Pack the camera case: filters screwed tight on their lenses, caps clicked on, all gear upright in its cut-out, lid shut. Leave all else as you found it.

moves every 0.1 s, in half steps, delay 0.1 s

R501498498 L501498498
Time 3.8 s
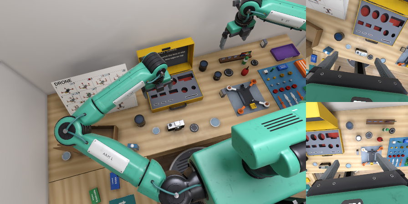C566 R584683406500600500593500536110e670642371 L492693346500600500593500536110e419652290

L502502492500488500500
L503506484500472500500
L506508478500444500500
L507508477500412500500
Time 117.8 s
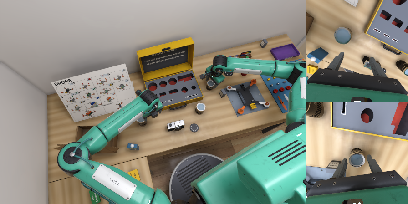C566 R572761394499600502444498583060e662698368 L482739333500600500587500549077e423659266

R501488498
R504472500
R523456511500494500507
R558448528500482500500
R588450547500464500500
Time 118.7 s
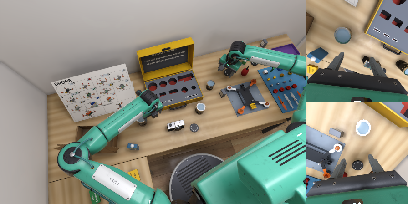C566 R595748406499600501416498555067e678688361 L483739333500600500587500549077e422659266

R608478556501392498500
R606480556501392498500e531474477
R605480555501392498500e520476485
R605484555501392498500
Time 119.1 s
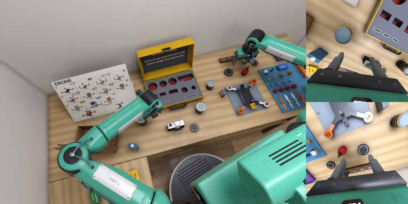C566 R618744419499600501401499483067e687682355 L483739333500600500587500549077e422659266

R608496556501396498500
R607516558501402498500
R601546553501414498500
R582572542501432498500
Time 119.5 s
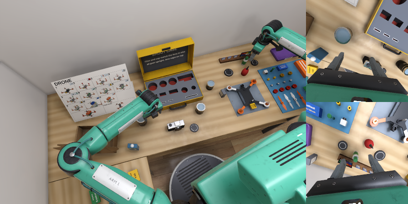C566 R640744431499600500439499420067e690680352 L483739333500600500587500549077e422659266

R552592525503454499500
R523592511503472499500
R506570501
R499538497
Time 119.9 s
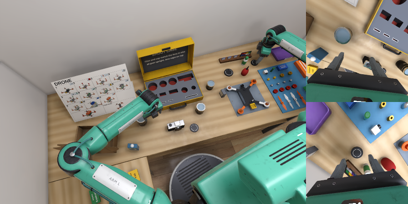C566 R653761438499600500472500404067e688684353 L483739333500600500587500549077e422659266

R497514496
R499502497
hold
hold
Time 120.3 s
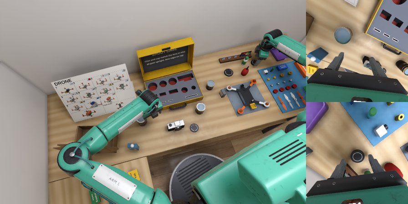C566 R653767438500600501473501404067e687686354 L483739333500600500587500549077e422659266

R497506496
R497516496
R498520495
R499516497
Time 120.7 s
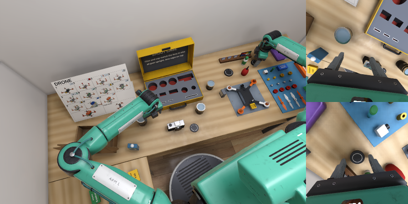C566 R653769438500600501473500404067e686687354 L483739333500600500587500549077e422659266

R499512497
R499506497
R499502497
hold
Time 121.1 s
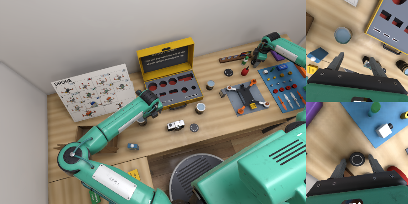C566 R653772438500600501473501404067e686688354 L483739333500600500587500549077e422659266

R499498497500500500460
R499496497500500500460
R499496497500500500460
R499496497500500500490
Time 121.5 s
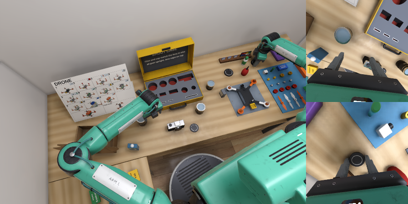C566 R653772438500600500473500404046e686688354 L483739333500600500587500549077e422659266

R499498497500500500490
R499498497500500500490
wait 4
R499476497
R495452496
R483420490
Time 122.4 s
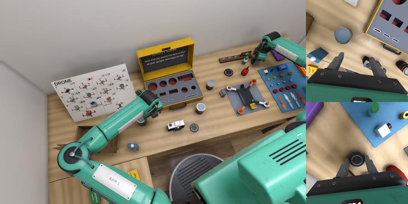C566 R653770438500600500473500404046e686688354 L483739333500600500587500549077e422659266

R467400480
R443400466
R421420453
R400446445
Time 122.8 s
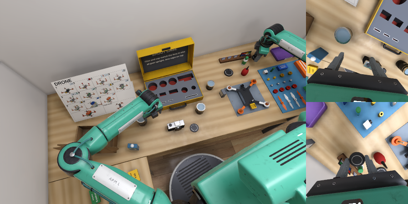C566 R644751433500600501473501404046e690682352 L483739333500600500587500549077e422659266

R391468441e487496514
R388486437
R389494436
R389500436
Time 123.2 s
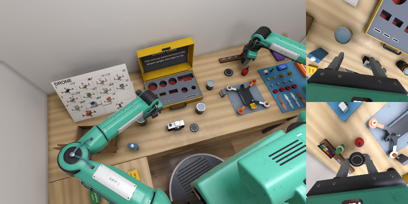C566 R621745421500600501473501404046e688681354 L483739333500600500587500549077e422659266

R388500437
R386502436
R387502435
R389506436e439520539
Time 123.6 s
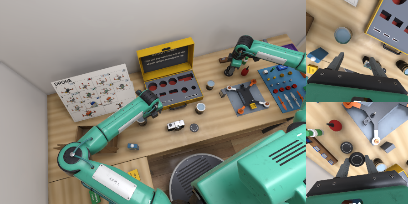C566 R598746408500600501473501404046e680685360 L483739333500600500587500549077e423659266

R392510439
R403518444
R419528452
R450532469
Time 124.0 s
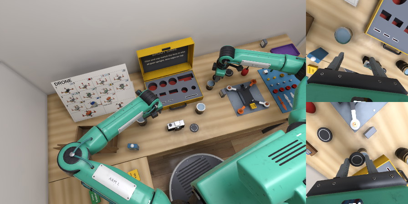C566 R576749396500600501473501404046e667690367 L482739333500600500587500549077e423659266

R480528486
R497518496
hold
hold
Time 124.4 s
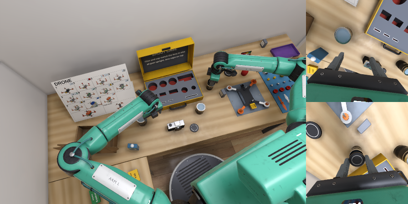C566 R572755393500600500473500404046e662694369 L483739333500600500587500549077e423659266

hold
R503506499
R502514501502500501500
R502518501
R501518498
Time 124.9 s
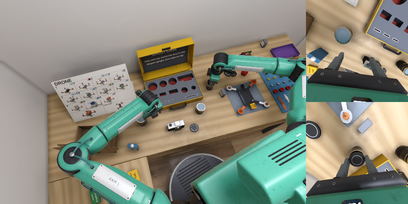C566 R572757394500600501473501404046e662694369 L483739333500600500587500549077e422659266

R501518498
R501516498
R501518498
R501522498
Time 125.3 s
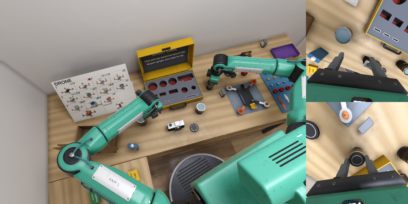C566 R572759394499600501473501404046e662695368 L483739332500600500587500549077e423659266

R501524498
R501520498
R501512498
R501502498
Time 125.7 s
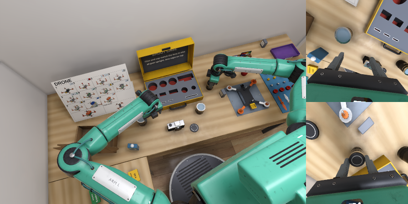C566 R572759394499600501473501404046e662696368 L483739332500600500587500549077e423659266

R501494498
R501488498
R502486496
hold
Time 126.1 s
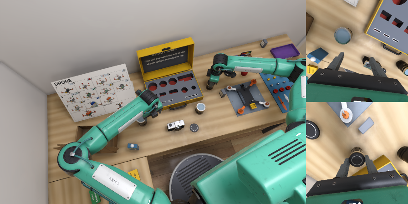C566 R572758394500600501473501404046e662695368 L482739333500600500587500549077e423659266

R499494497
hold
hold
R501502498
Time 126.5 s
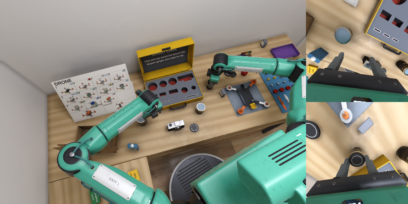C566 R572758394500600501473501404046e662695368 L482739333500600500587500549077e423659266

R502508496
hold
R499500497
hold
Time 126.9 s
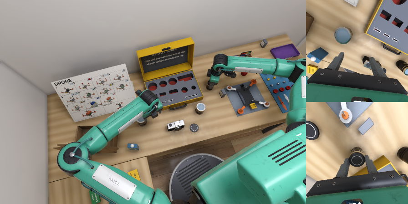C566 R572759394500600501473501404046e663696368 L483739333500600500587500549077e422659266

hold
R498498499500500500513
hold
R501498498
hold
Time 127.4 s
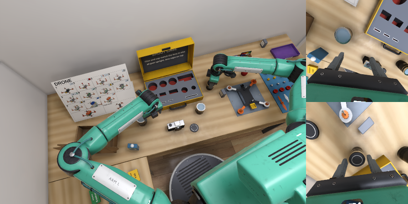C566 R572759394500600501473501404059e662696368 L483739333500600500587500549077e423659266

R501496498 L503498495
R503482499500498500500 L510498480
R509468504500494500520 L521498461
R535468524500480500500 L538500430e494492486
R564480546500460500500 L552500405e493492483
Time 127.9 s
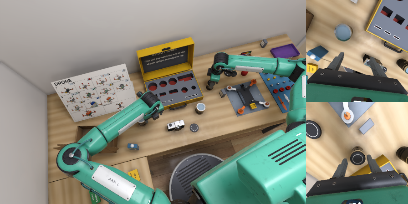C566 R573756395499600501475501403064e663694368 L485739329500600500587500549077e422659265

R586496561500430500500 L559500391e493496483
R594508567501406498500 L559500391e494500488
R595518570501398498500 L555498400
R591524568500404500500 L549498412
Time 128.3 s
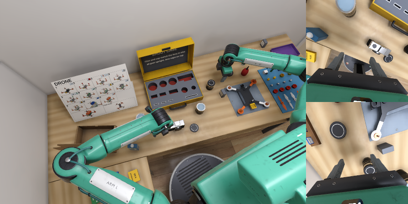C566 R589755406500600501521501402079e672689364 L496739308500600501587500549077e420657261

R579534558500428500500 L536500435
R559540544501454498500 L523500458
R533540523501478498500 L510500478
R512534508
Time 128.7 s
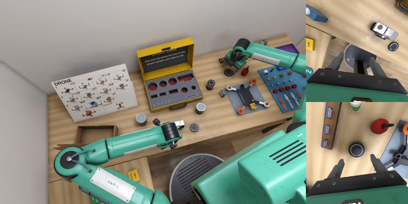C566 R605762419500600500568500426079e677689361 L504739294500600500587500549077e421658262

R501518498502498501500
hold
hold
R499498497
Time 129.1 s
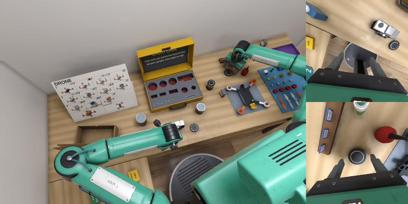C566 R607767420499600500571501429079e677690361 L504739293500600500587500549077e421658262

hold
hold
R498496499
hold
R498498499
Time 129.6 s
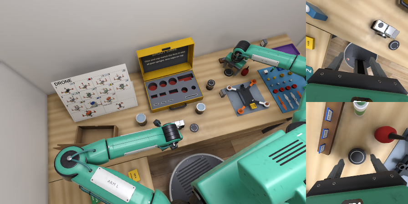C566 R607767421499600501570501429079e677690361 L505739293500600500587500549077e421658262

hold
R499498497
hold
R500504496
R500516496
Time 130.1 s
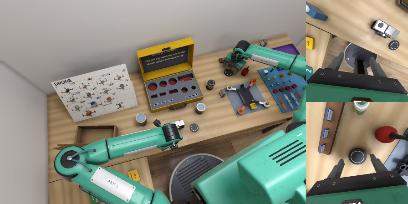C566 R607767421499600501570501429079e677690361 L505739293500600500587500549077e421658262

R500522496
R501520498
R501512498
R499504497
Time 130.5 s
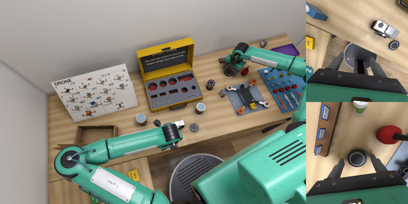C566 R607771420499600501570501429079e676692361 L505739293500600500587500549077e421658262

hold
R499496497500500500460
R499496497500500500460
R499498497500500500460
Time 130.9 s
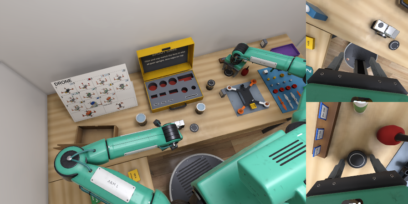C566 R607772420499600500570501429064e676692361 L505739293500600500587500549077e421658262

R499498497501500498490
R499498497501500498490
R499498497500500500490
hold
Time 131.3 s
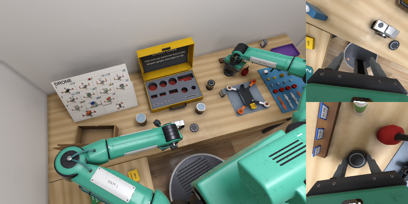C566 R607772420500600501570500429057e676692361 L505739293500600500587500549077e421658262

hold
hold
hold
R499476497
R492454494
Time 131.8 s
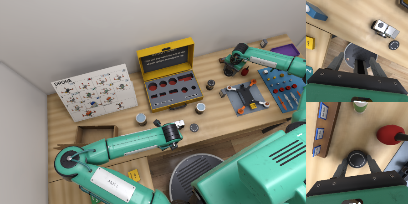C566 R607772420500600500570500429057e676692361 L504739293500600500587500549077e421658262

R471428482e496478509
R445416467e489478513
R419422452e474486521
R402444442
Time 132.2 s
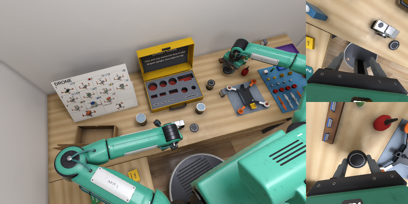C566 R599757416500600501570501429057e676688362 L505739293500600500587500549077e421658262

R393464435
R390476434
R388482433
R388486433
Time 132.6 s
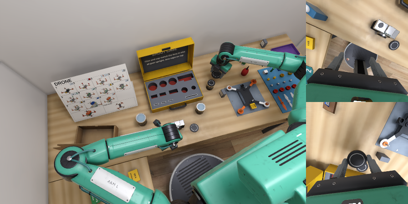C566 R577750403500600501570500429057e666689368 L504739293500600500587500549077e421658262

R388486433
R389488431
R389488431e403510527
R390488434
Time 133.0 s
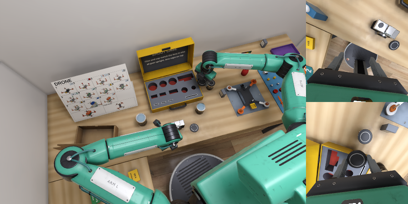C566 R553748389500600501570500429057e648693375 L504739293500600500587500549077e421658262

R390486434
R390488434
R390486434
R390486434
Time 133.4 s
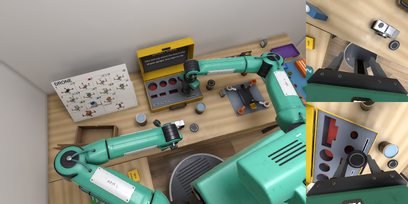C566 R530745375500600501570500429057e626694378 L504739293500600500587500549077e421658263

R390486434
R390486434
R392486435
R392488435
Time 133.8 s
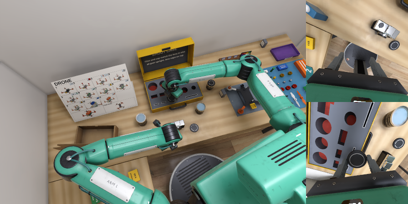C566 R506743361500600501570500429057e601695377 L504739293500600500587500549077e421658263

R390488434
R390488434
R390490434
R393496435
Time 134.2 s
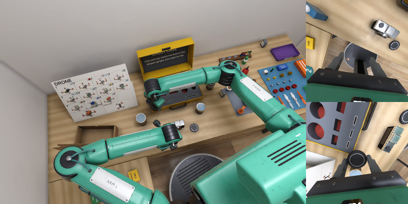C566 R483741347501600501570500429057e576693369 L504739293500600500587500549077e421658263

R406508442501500503500
R421518451
R453526473
R483528490
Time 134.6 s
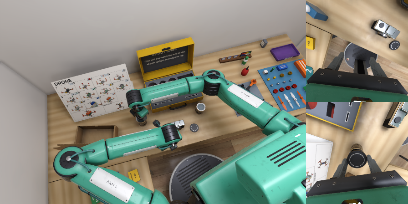C566 R463743336500600501570500429057e556692356 L504739293500600500587500549077e421658263

R502518501
hold
hold
hold
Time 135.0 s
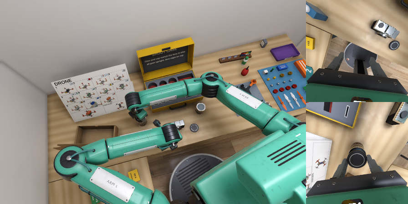C566 R463747336500600501570501429057e555694354 L504739293500600500587500549077e421658263

hold
R503498499
R504498500
R506498501
hold
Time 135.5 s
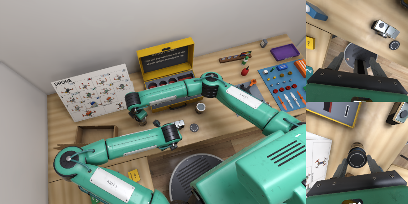C566 R463747335500600501570501429057e554694354 L504739293500600500587500549077e421658263

hold
hold
R504506500
R504516500
R504520500
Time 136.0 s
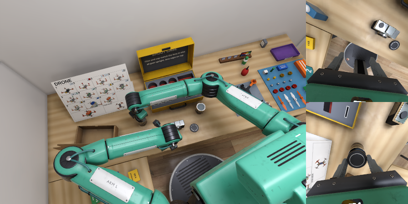C566 R463747336500600501570501429057e555694354 L504739293500600500587500549077e421658263

R504516500
R503514499
R503514499
R503518499
